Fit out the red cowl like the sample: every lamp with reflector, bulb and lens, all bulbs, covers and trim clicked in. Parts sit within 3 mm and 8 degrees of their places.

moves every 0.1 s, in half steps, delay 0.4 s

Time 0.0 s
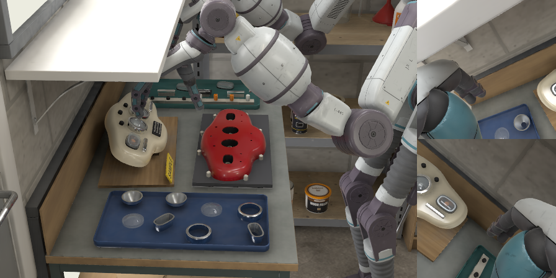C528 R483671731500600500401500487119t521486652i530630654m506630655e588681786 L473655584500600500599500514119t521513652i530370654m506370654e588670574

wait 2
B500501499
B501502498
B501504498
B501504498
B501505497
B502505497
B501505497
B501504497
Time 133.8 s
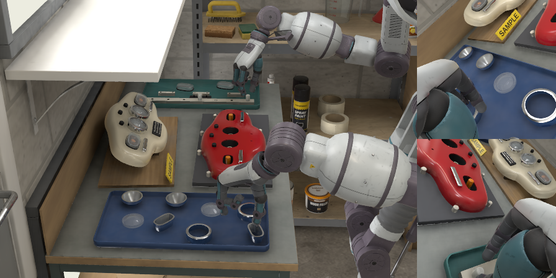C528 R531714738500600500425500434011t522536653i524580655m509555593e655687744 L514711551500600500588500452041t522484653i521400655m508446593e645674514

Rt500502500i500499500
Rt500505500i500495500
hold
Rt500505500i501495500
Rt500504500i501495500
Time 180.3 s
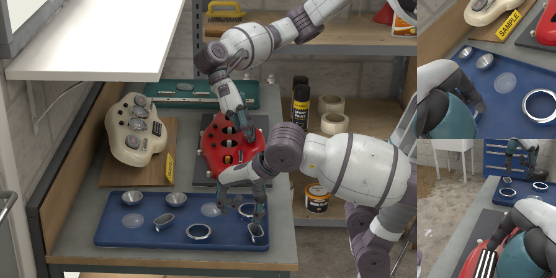C528 R527710655547588495492499400050t521508653i521602655m509556579e579664763 L514711551500600500588500452041t522484653i521400655m508446593e645674514

hold
R500502500
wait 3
R500502500
hold
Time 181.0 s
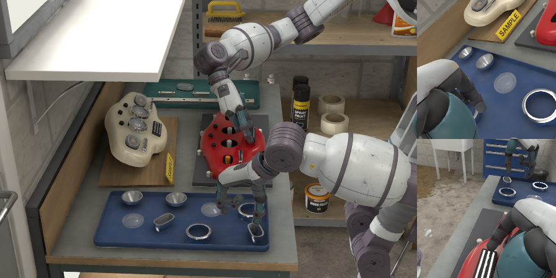C528 R527711655547588495492499400050t521508653i521602655m509556579e579664763 L514711551500600500588500452041t522484653i521400655m508446593e645674514

R500504500
hold
hold
R502500500
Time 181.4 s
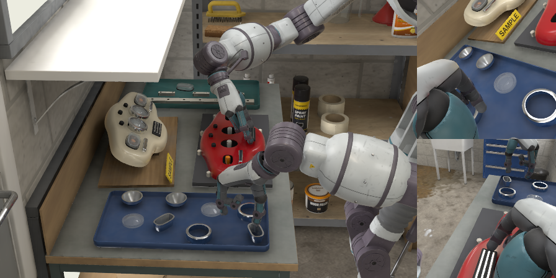C528 R527711655547588495492499400050t521508653i521602655m509556579e579664763 L514711551500600500588500452041t522484653i521400655m508446593e645674514

R502496500500498500500
hold
hold
hold
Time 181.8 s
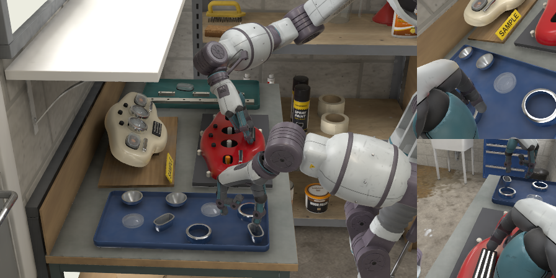C528 R527711655547588495492499400050t521508654i521602655m509556579e579664763 L514711551500600500588500452041t522484653i521400655m508446593e645674514

R500502500
hold
hold
hold
R502500498
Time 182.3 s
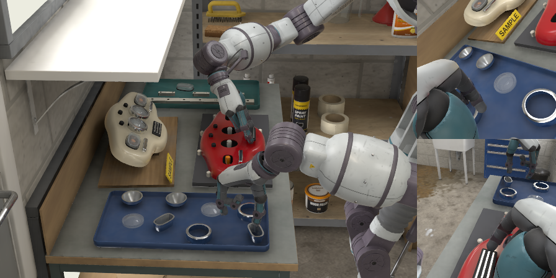C528 R527711655547588495493499400050t521508654i521602655m509556579e579664763 L514711551500600500588500452041t522484653i521400655m508446593e645674514

hold
hold
hold
hold
hold
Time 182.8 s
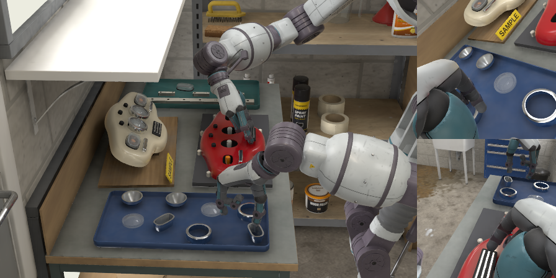C528 R527711655547588495493499400050t521508654i521602655m509556579e579664763 L514711551500600500588500452041t522484653i521400655m508446593e645674514

R498500500
hold
hold
hold
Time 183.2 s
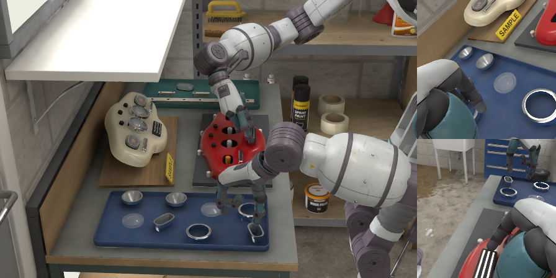C528 R527711655547588495493499400050t521508654i521602655m509556579e579664763 L514711551500600500588500452041t522484653i521400655m508446593e645674514

R500500498504500500500
R500500496508500501500
hold
hold
